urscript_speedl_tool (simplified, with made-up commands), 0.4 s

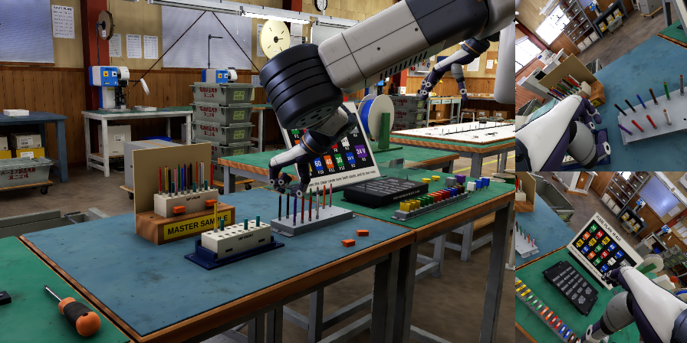R 547 51 1379, 0 100 0, -80 0 59, 96, tips 15 -12 123, 21 106 124, 4 106 125, -13 107 122, -28 104 102. L 73 274 1045, -6 100 5, 83 8 -55, 5, tips 17 -32 106, 18 -62 108, 6 -43 74, -10 -40 66, -21 -39 59. Base. Camera 372, 0 20 98, 100 -2 0

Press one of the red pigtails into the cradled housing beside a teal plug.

right: speedl(in_tool([0.000, 0.000, 0.000, 0.00, 0.00, 0.00]), a=5)
right: rq_move(0)
right: set_thumb([0.000, 0.000, 0.000])
right: set_index([0.000, 0.000, 0.000])
right: set_middle([0.000, 0.000, 0.000])
right: set_ring([0.000, 0.000, 0.000])
right: set_little([0.000, 0.000, 0.000])
left: speedl(in_tool([0.107, 0.020, 0.062, 0.02, -0.01, 0.00]), a=5)
left: rq_move(241)
left: set_thumb([0.000, 0.000, 0.000])
left: set_index([0.000, 0.000, 0.000])
left: set_middle([0.000, 0.000, 0.000])
left: set_ring([0.000, 0.000, 0.000])
left: set_little([0.000, 0.000, 0.000])
set_base([0.000, 0.000, 0.000])
